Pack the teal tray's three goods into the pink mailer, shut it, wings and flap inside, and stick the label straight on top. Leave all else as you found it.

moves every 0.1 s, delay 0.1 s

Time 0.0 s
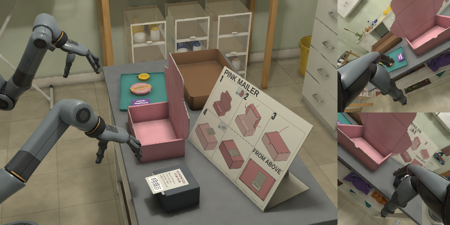C535 R457732528500600501594499533096t517487622i529606624m506607625r482607621e371726470 L414718634499600501406499467096t517513622i529394623m506393625r482393621e340741629

hold
R500498500 L500498500
R500493500e500494500 L500494500e500494500
R500487500e499487500 L500487500e499487500
R500482500e499481500 L500481500e499481500
R499477500e501478500 L499477500e501478500
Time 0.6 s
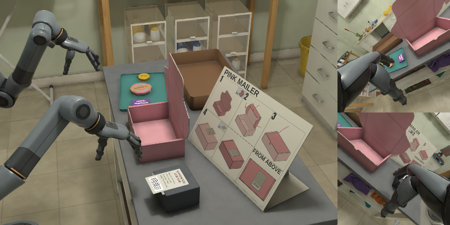C535 R457727528500600501594499533096t517487622i529606624m506607625r482607621e371720470 L414713634499600501406500467096t517513622i529394623m506393625r482393621e340736629

R499473500e503477500 L499473500e505477497
R500475500e502478500 L500475500e503478500
R500479500e500479500 L500479500e500479502
R500480500e500479500 L500480500e499480501
R500480500e500480500 L500480500e500480500
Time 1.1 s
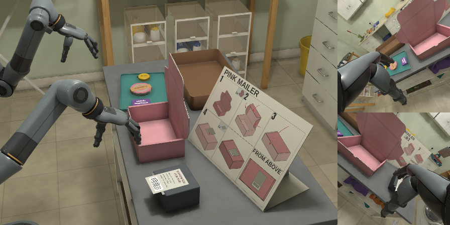C535 R457714528500600501594499533096t517487622i529606624m506607625r482607621e371708470 L414700634499600501406500467096t517513622i529394623m506393625r482393621e341724629

R500479500e500480500 L500480500e501480497
R500479500e500480500 L500480500e501480495
R500479500e500479500 L500479500e500480498
R500481500e499479500 L500480500e498480505
R500481500e499480500 L499480500e498480505
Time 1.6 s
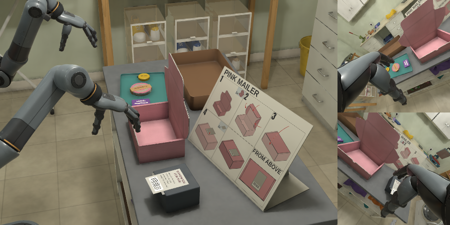C535 R457703528500600501594499533096t517487622i529606624m506607625r482607621e371697470 L414688634499600501406500467096t517513622i529394623m506393625r482393621e341712629

R500479501e500479500 L499479500e500479500
R500479500e500479500 L500479500e500479500
R500480500e499479500 L500481500e499480501
R499484500e497481500 L500485500e496482500
R499490500e497486500 L500490501e495487500
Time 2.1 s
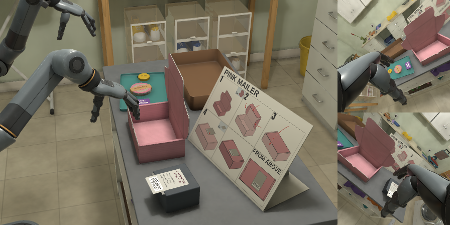C535 R457692528500600501594499533096t517487622i529606623m506607625r482607621e371686470 L414678634499600501406499467096t517513622i529394623m506393625r482393621e340701629

hold
L500499500
hold
hold
hold
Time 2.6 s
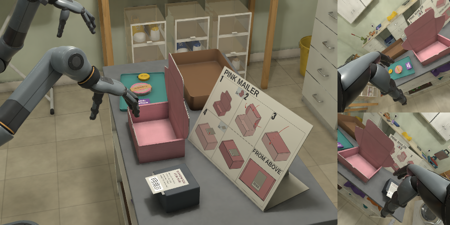C535 R457691528500600501594499533096t517487622i529606623m506607625r482607621e370685470 L414677634499600501406499467096t517513622i529394623m506393625r482393621e340700629

R500487500
R500474501
R501466507
R502463515
R503470527
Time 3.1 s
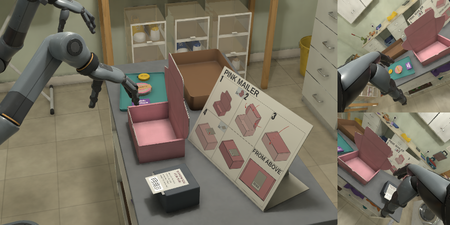C535 R457678531501600501594499533096t517487622i529606623m506607625r482607621e379681472 L414677634499600501406500467096t517513622i529394623m506393625r482393621e340700629

R504480539
R504489545
R504494547
R504496545500500500500
R504497542
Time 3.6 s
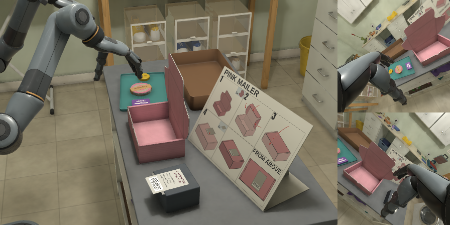C535 R459672554500600500594500533096t517487622i529606623m506607625r482607621e396676484 L414677634499600501406500467096t517513622i529394623m506393625r482393621e340700629

R503498534
R501498524
R500499512
R500500503500500500500
hold
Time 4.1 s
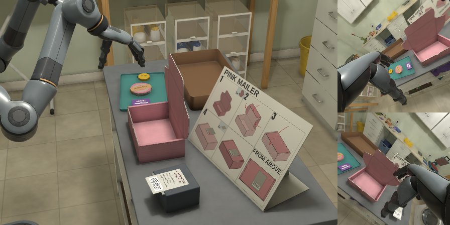C535 R460671565500600500595500533096t517487622i529606623m506607625r482607621e402675492 L414677634499600501406499467096t517513622i529394623m506393625r482393621e340700629

hold
hold
L501499500
L504497499501501498500e501498506
L508494497502503497500e502497514
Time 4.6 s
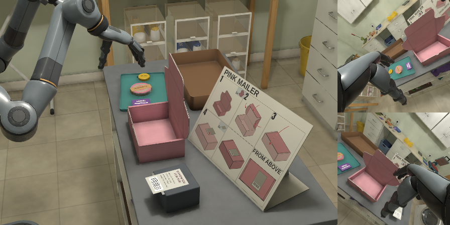C535 R460671565500600500594500533096t517487622i529606623m506607625r482607621e402675492 L415676634500600501405501468096t517513622i529394623m506393625r482393621e340700630

L512491494503505495500e504495521
L515490493504506494500e505492526
L517489491505507494500e506489532
L518489489505508494500e507485536
L518491489505509494500e506480541
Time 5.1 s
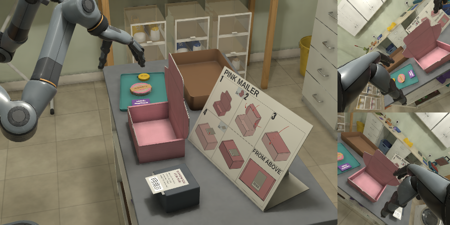C535 R460671565500600500594500533096t517487622i529606623m506607625r482607621e401675492 L424671630511599509403512480096t517513622i529394623m506393625r482393621e343694645

L516493490504509496500e505475544
L515496492503508497500e504470545
L513500495502507499500e502465546
L510504500502506501500e499460545
L507505506501503502500e495457542
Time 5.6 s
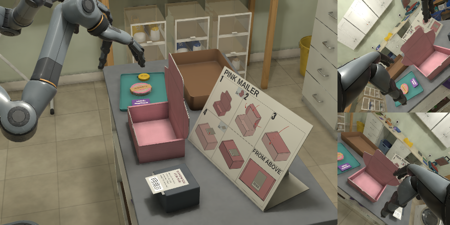C535 R460671565500600500594500533096t517487622i529606623m506607625r482607621e401675492 L432670627515598515401516495096t517513622i529394623m506393625r482393621e345676670

L505507513499500504500e491454539
L502507520497498505500e488454534
L500506525496496505500e485453530
L498504529496493505500e483454525
L496501531495491504500e482457519
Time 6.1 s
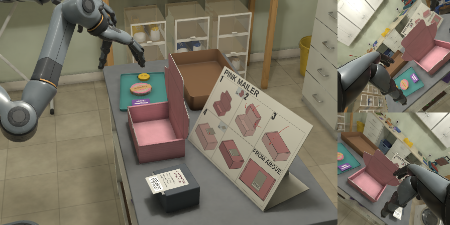C535 R460671565500600500594500533096t517487622i529606623m506607625r482607621e402675492 L433673638506599511401507488096t517513622i529394623m506393625r482393621e339651687

L495499530495490503500e481462515
L494497528495490503500e480467512
L494496526495491502500e483472508
L495497522495492501500e484477506
L497497516496494501500e490484504
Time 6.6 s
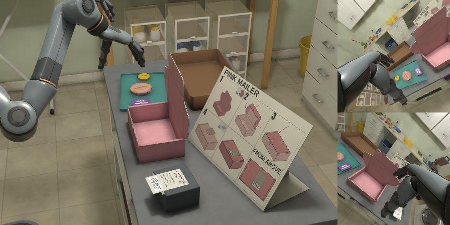C535 R460671565500600500594500533096t517487622i529606623m506607625r482607621e402675492 L429672652501600502404501471096t517513622i529394623m506393625r482393621e329634693

L498497511498496501500e494490503
hold
hold
L500500500500500500500
hold
hold
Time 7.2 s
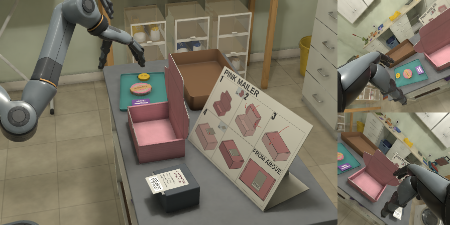C535 R460671565500600500594500533096t517487622i529606623m506607625r482607621e402675492 L429671655500600500406500467096t517513622i529394623m506393625r482393621e327631693

B503500499
B511500498
B522500495
B533500492
B543500489
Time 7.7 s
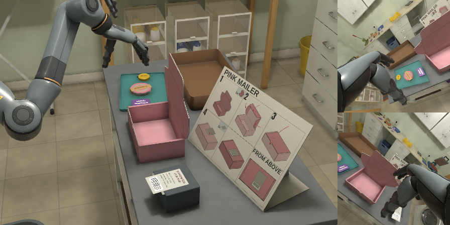C535 R467670566500600500595499532096t517487622i529606623m506607625r482607621e409675493 L437671656500600500405500468096t517513622i529394623m506393625r482393621e337631696

B551499488
B557499487
B560499487
B561499488
B560499487
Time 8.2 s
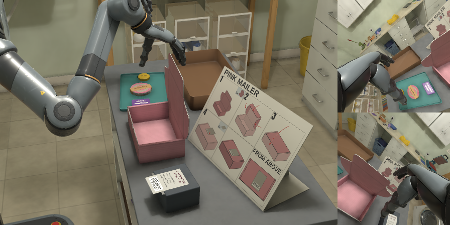C535 R498671568500600500596500527096t517487622i529606623m506607625r482607621e435675498 L472671659500600500404500473096t517513622i529394623m506393625r482393621e373632704

B556499488
B550499489
B542500491
B532500494
B521500496
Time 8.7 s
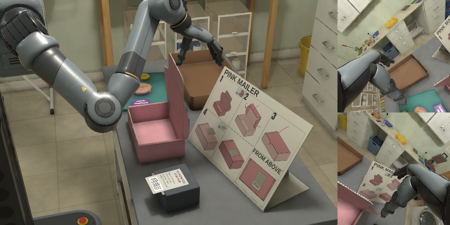C535 R523672569499600500597501523096t517487622i529606623m506607625r482607621e456675501 L501672661499600500403499477096t517513622i529394623m506393625r482393621e402632709

B510500497
hold
L496498499
hold
hold
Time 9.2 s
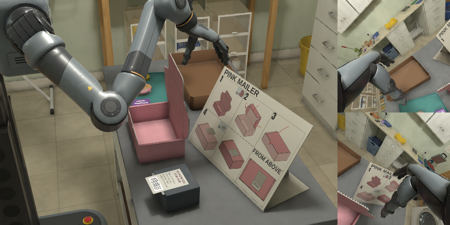C535 R524671568500600500597500523096t517487622i529606623m506607625r482607621e458675501 L502671661500600500403500477096t517513622i529394623m506393625r482393621e405631710

hold
L496511503500506500500
L488522505500513500500
L482533507500519500500
L479540509500524500500
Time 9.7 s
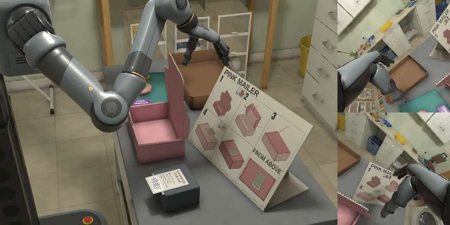C535 R524671568500600500597500523096t517487622i529606623m506607625r482607621e458675501 L498680663500600501400500495096t517513622i529394623m506393625r482393621e398632712

L478545510499526500500
L478547510499527500500
L479547510500527500500
L478546510500526500500
L478546510500526500500
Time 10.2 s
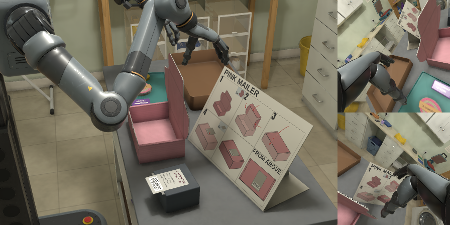C535 R524671568500600500597500523096t517487622i529606623m506607625r482607621e458675501 L486705668499600500410499544096t517513622i529394623m506393625r482393621e386631713

L478546510500527499500
L478547510500527500500
L479546510500527500500
L479544509500526500500
L480540508500524500500e507519498
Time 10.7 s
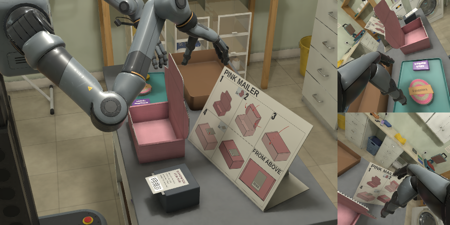C535 R524671568500600500597500523096t517487622i529606623m506607625r482607621e458675501 L474731673500600500442500582096t517513622i529394623m506393625r482393621e388639713

L485531506501519500500
L490522505501514500500
L494512503
L498503500500502500500
L500500500
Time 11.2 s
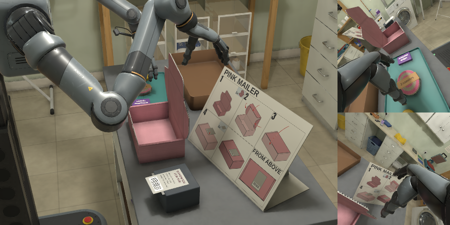C535 R524671568500600500597500523096t517487622i529606623m506607625r482607621e458675501 L469741675500600500461500592096t517513622i529394623m506393625r482393621e390645712

hold
L499502500
L497511499
L494522499
L493527499
L494527499
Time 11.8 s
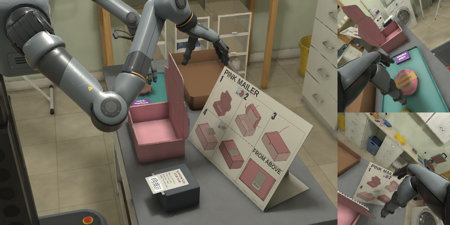C535 R524671568500600500597500523096t517487622i529606623m506607625r482607621e458675501 L467747675500600500461500592096t517513622i529394623m506393625r482393621e390649711

L497522499
L498519500
L499516500
L500514499
L500509500
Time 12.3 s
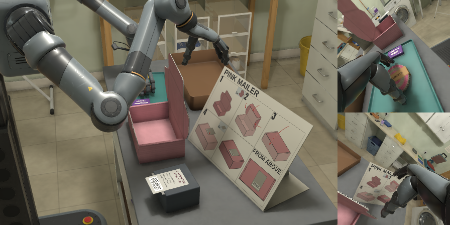C535 R524671568500600500597500523096t517487622i529606623m506607625r482607621e458675501 L466759674500600500461500592096t517513622i529394623m506393625r482393621e392656709

hold
hold
Lt500498501i500502501m500504500r500503500
Lt500492501i499508501m500509500r501508500
Lt500489501i499511501m500513500r501512500
Lt500492501i499511500m500514501r501511500
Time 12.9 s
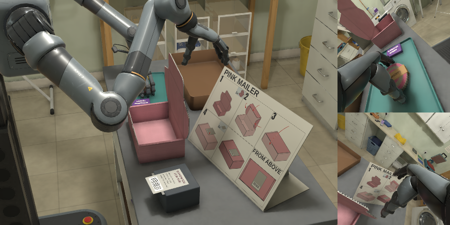C535 R524671568500600500597500523096t517487622i529606623m506607625r482607621e458675501 L466760674501600500461501592092t517507623i528400625m506397624r483399621e392657709

Li500502500m500507501r500505500
Lm500501501r500504500
Lt500490502i500504501m500501501r500503500
Lt500484501i499508501m500503500
Lt500482501i499510501m500505500
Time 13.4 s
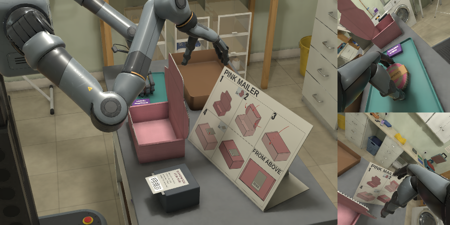C535 R524671568500600500597500523096t517487622i529606623m506607625r482607621e458675501 L466760675501600499461501592084t517503624i528403625m506402624r483409621e392657709

Lt501483501i499511501m500506500
hold
hold
L500489500
L500476500e498481506
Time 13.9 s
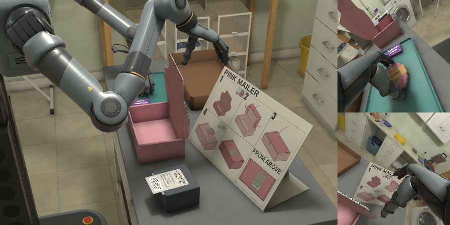C535 R524671568500600500597500523096t517487622i529606623m506607625r482607621e458675501 L466758674500600500461500592082t516502623i528404625m506402624r483409621e391656709

L501466500
L500461498
L501459489500499501500
L504459479500497500500
L507469466500495500500
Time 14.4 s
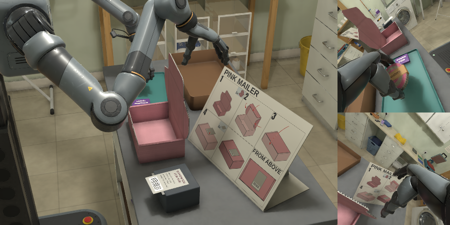C535 R524671568500600500597500523096t517487622i529606623m506607625r482607621e458675501 L467738670500600500459500591082t516502623i528404625m506402624r483409621e388642712

L509481455499494500500t503484501
L509489450499494500500
L509493451500494500500e516511496
L509495452500494500500
L508497451499493500500
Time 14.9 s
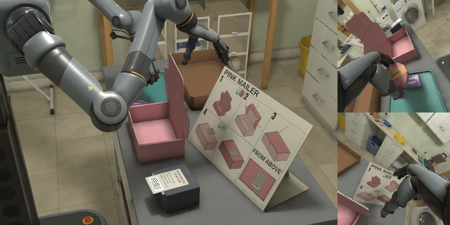C535 R524671568500600500597500523096t517487622i529606623m506607625r482607621e458675501 L472732647500600501450499587082t518502624i528404625m506402624r483409621e393644712

L508498451499493500500
L509498452500493500500
L509498452500493499500
L509499452499494499500
L509499453499494499500
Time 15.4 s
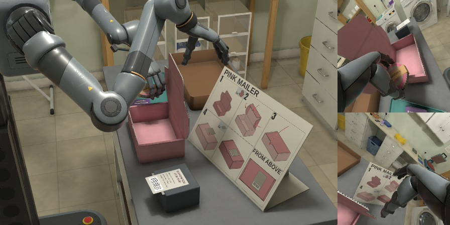C535 R524671568500600500597500523096t517487622i529606623m506607625r482607621e458675501 L478731618500600500438500579082t518502624i528404625m506402624r483409621e405664702

L508499455500494500500t500484501
L506498462500495500500
L505498471500496499500
L502500485
L500500496
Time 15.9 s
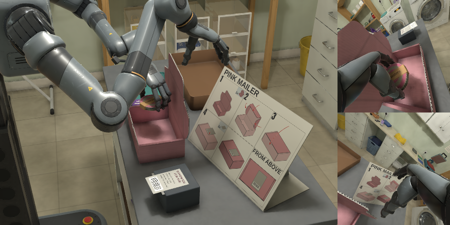C535 R524671568500600500597500523096t517487622i529606623m506607625r482607621e458675501 L481730600500600500432500573082t517502623i528404625m506402624r483409621e413676691

hold
hold
hold
hold
L501513501
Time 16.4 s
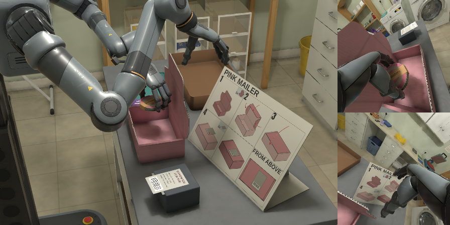C535 R524671568500600500597500523096t517487622i529606623m506607625r482607621e458675501 L481730600500600500432500573082t517502623i528404625m506402624r483409621e413676691

L501526503
L501533503
L501534502
L500535501e497510492
L500533500
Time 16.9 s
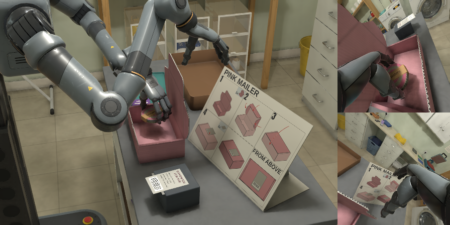C535 R524671568500600500597500523096t517487622i529606623m506607625r482607621e458675501 L482747602500600500432500574082t516502623i528404625m506402624r483409621e411681687

L500529500
L499523500
L500516500
L500512500
L499507500
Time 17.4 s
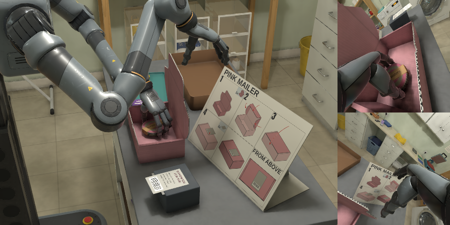C535 R524671568500600500597500523096t517487622i529606623m506607625r482607621e458675501 L482759602500600500432500573082t516502623i528404625m506402624r483409621e410685683

hold
L500500500
Lt502484501
hold
L500501500
L500502500t501488501i499508501m500504500
L500502500t500496500i500503500m500501500
Lt500501500i500499500m500499500r500499500
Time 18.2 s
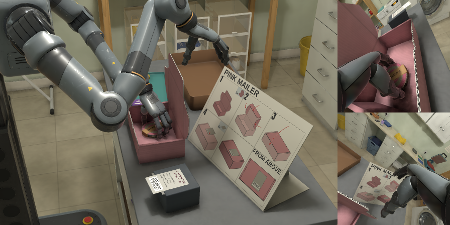C535 R524671568500600500597500523096t517487622i529606623m506607625r482607621e458675501 L482761602500600500432500573082t517502623i528404625m506402624r483409621e409686683

Lt500501500i500499500m500499500r500498500
Lt500501500i500498500m500498500r500497500
Lt500502500i500498500m500497500r500497500
Lt500505500i500495500m500494500r499493500
Lt500507499i500495500m500494500r499491500
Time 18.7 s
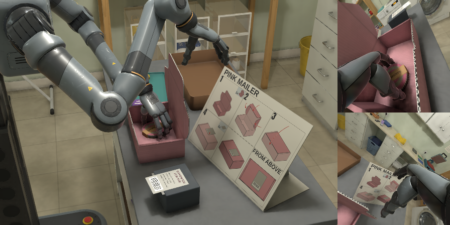C535 R524671568500600500597500523096t517487622i529606623m506607625r482607621e458675501 L482761602500600500432500573089t517506623i528400624m506399624r483406621e409686683

Lt500504499m500497500r499492500
Li500499500r499494500
hold
hold
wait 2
L500498500
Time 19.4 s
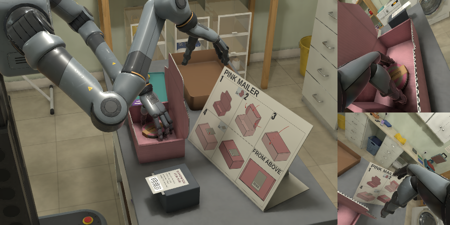C535 R524671568500600500597500523096t517487622i529606623m506607625r482607621e458675501 L482761602500600500432500573096t516511622i529396624m506395624r482395621e409686683

L500486500
L500472500
L500464500
L499461501500499500500t500499501i500501501m500502501r500501500
L495461504500496500500
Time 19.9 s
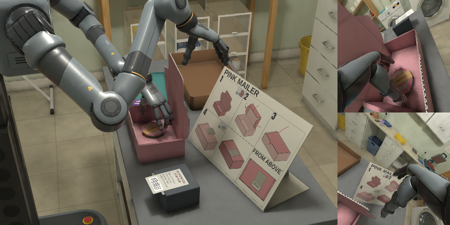C535 R524671568500600500597500523096t517487622i529606623m506607625r482607621e458675501 L482746602500600500432500573096t516511622i529396624m506395624r482395621e410681688

L490464511500492501500m500501500r500501500
L486478526500484501500e474494518
L484490541500475500500e459498518
L483497547500471500500
L483500548500470501500
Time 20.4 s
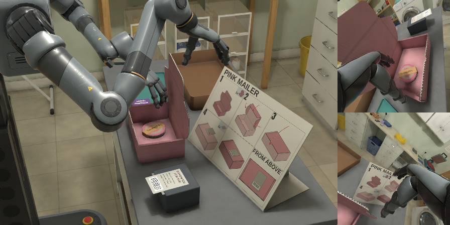C535 R524671568500600500597500523096t517487622i529606623m506607625r482607621e458674501 L474735617500600500411500545096t517510623i529397624m506396624r482396621e393679696

L484502549500470501500
L486503548501471500500
L487505547501471500500
L490508542500474500500e473497501
L498514529501483500500
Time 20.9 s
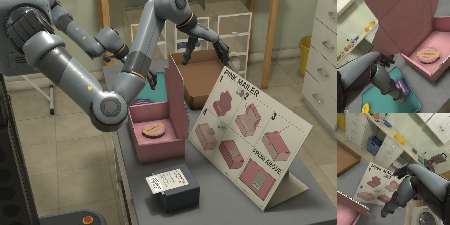C535 R524671568500600500597500523096t517487622i529606623m506607625r482607621e458675501 L466736642500600499400500493096t517510623i529397624m506396624r482396621e372677698

L506517515501493501500
L506511505
hold
hold
L499500500
